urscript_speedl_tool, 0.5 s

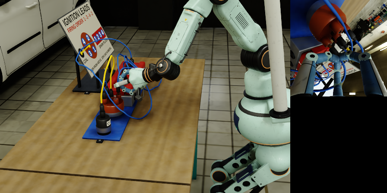R -134 629 1487, -81 41 41, -48 -87 -7, 2, tips 0 -7 129, 9 3 134, -10 1 134. Base. Camera 770, -1 42 91, 100 3 0

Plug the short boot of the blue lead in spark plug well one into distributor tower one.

speedl(in_tool([0.008, -0.027, 0.013, 0.00, 0.00, 0.00]), a=5)
rq_move(255)
set_thumb([0.000, 0.011, -0.006])
set_index([-0.011, -0.007, -0.010])
set_middle([0.012, -0.005, -0.011])
set_base([0.000, 0.000, 0.000])
